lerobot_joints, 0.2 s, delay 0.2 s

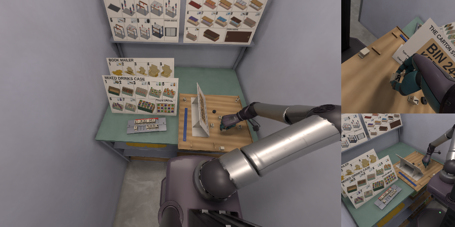R joints 64 64 35 91 -8 60 -131, 397 -195 68, -1 0 -100, -14 99 0, 9, tips 15 30 124, 15 63 124, 7 44 67, -10 40 59, -21 39 53. Torso joints 820. Base. Head 3 57. Camera 11 155 842, 54 3 -84, 5 -100 0
{"j1.pos": 64.4, "j2.pos": 64.1, "j3.pos": 34.7, "j4.pos": 91.4, "j5.pos": -7.8, "j6.pos": 59.5, "j7.pos": -131.2, "grip.pos": 9, "thumb_x.pos": 15.1, "thumb_y.pos": 29.7, "thumb_z.pos": 123.6, "index_x.pos": 15.3, "index_y.pos": 63.3, "index_z.pos": 124.3, "middle_x.pos": 6.9, "middle_y.pos": 43.6, "middle_z.pos": 66.6, "ring_x.pos": -9.6, "ring_y.pos": 39.9, "ring_z.pos": 59.0, "little_x.pos": -21.1, "little_y.pos": 39.3, "little_z.pos": 53.5, "t1.pos": 819.7, "forward.pos": 0.0, "left.pos": 0.0, "turn_left.pos": 0.0, "pan.pos": 2.8, "tilt.pos": 57.3}

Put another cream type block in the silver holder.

{"j1.pos": 64.7, "j2.pos": 63.1, "j3.pos": 35.1, "j4.pos": 91.6, "j5.pos": -7.5, "j6.pos": 60.3, "j7.pos": -131.0, "grip.pos": 0, "thumb_x.pos": 16.4, "thumb_y.pos": 46.0, "thumb_z.pos": 118.6, "index_x.pos": 17.5, "index_y.pos": 48.4, "index_z.pos": 119.4, "middle_x.pos": 6.9, "middle_y.pos": 44.6, "middle_z.pos": 62.9, "ring_x.pos": -10.6, "ring_y.pos": 41.6, "ring_z.pos": 56.7, "little_x.pos": -21.1, "little_y.pos": 40.4, "little_z.pos": 51.5, "t1.pos": 819.7, "forward.pos": -0.1, "left.pos": 0.2, "turn_left.pos": 0.0, "pan.pos": 2.7, "tilt.pos": 57.3}
